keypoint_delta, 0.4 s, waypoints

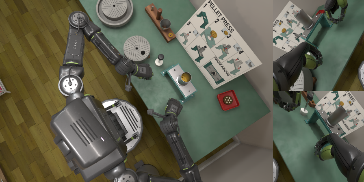R 183 1035 65, 1 100 2, 47 -2 88, 9, tips 15 35 124, 24 60 125, 6 59 125, -10 43 56, -22 42 51. L 46 1026 230, 2 100 2, -100 2 -4, 8, tips 15 -36 124, 24 -59 125, 6 -60 125, -10 -43 56, -22 -42 51. Base. Camera 1106, 0 99 14, 100 0 0

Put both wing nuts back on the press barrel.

R506429504503499507495500492t501511496i499495498m500495498r500501500l501499501 L511434502507500500490500499t501488496i499504499m500507497r500500500l501501500 B500500500
